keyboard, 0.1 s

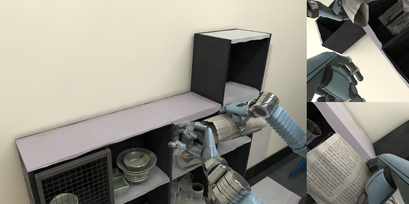R 340 532 970, 20 97 15, -42 -6 90, 104, tips 17 27 127, 25 153 127, 6 143 128, -11 154 123, -27 146 105. L 82 424 702, -92 -5 38, -38 13 -91, 70, tips 16 -41 128, 26 -127 127, 6 -128 127, -10 -63 72, -21 -61 63. Camera 1091, 0 40 92, 100 -1 0

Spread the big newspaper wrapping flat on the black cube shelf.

R> a15 r16 s7 x15 L> x14 thumb 0 -3 0
